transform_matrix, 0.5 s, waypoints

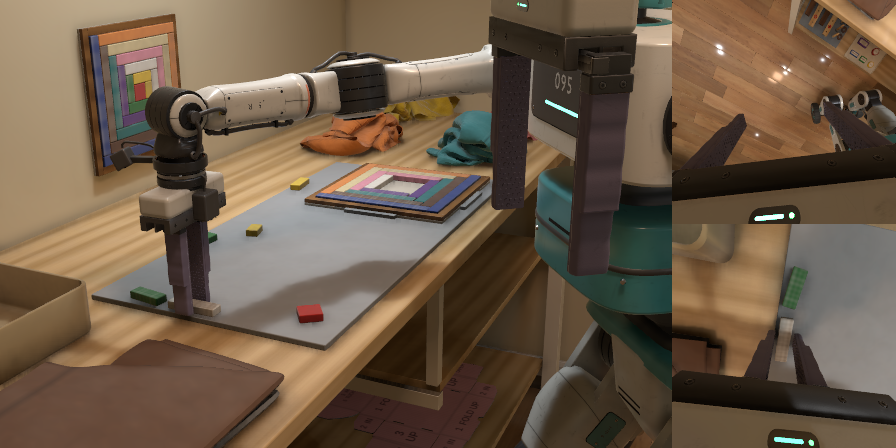R 622 -99 24, 0 0 -100, -59 -81 0, 30. L 369 450 301, 0 0 -100, 0 -100 0, 128. Base. Camera 620 998 507, -17 -93 -33, -98 19 -2
right matrix: 0.807 -0.591 -0.002 0.622 -0.591 -0.807 0.000 -0.099 -0.001 0.001 -1.000 0.024; gripper: 0.030
left matrix: 1.000 0.001 0.000 0.369 0.001 -1.000 0.000 0.450 0.000 0.000 -1.000 0.301; gripper: 0.128
base: 0.000 0.000 0.000

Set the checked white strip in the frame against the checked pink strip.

right matrix: 0.807 -0.591 -0.001 0.622 -0.591 -0.807 0.000 -0.099 -0.001 0.001 -1.000 0.034; gripper: 0.011
left matrix: 1.000 0.000 0.000 0.369 0.000 -1.000 0.000 0.450 0.000 0.000 -1.000 0.301
